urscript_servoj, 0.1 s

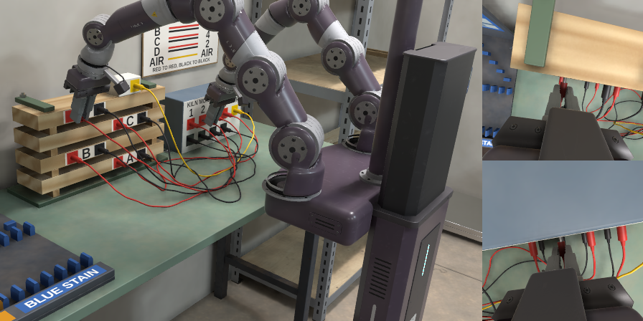R joints -6 39 -7 106 -6 22 11, 556 -143 101, 35 0 -93, 1 -100 0, 12. L joints 22 34 -9 89 11 47 -28, 556 358 219, 36 0 -93, 1 -100 0, 12. Torso joints 605. Base. Camera -514 1204 651, 53 -76 -37, -80 -60 7
servoj([-0.1082, 0.6877, -0.1288, 1.8494, -0.1086, 0.3761, 0.1958]) # right
rq_move(221) # right
servoj([0.3845, 0.6018, -0.1590, 1.5531, 0.1835, 0.8124, -0.4803]) # left
rq_move(222) # left
set_torso([0.605])
set_base([0.000, 0.000, 0.0000])

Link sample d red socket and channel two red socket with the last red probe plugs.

servoj([-0.1067, 0.7246, -0.1376, 1.7923, -0.1111, 0.3883, 0.1933]) # right
rq_move(255) # right
servoj([0.3740, 0.6457, -0.1669, 1.4916, 0.1819, 0.8207, -0.4669]) # left
rq_move(255) # left
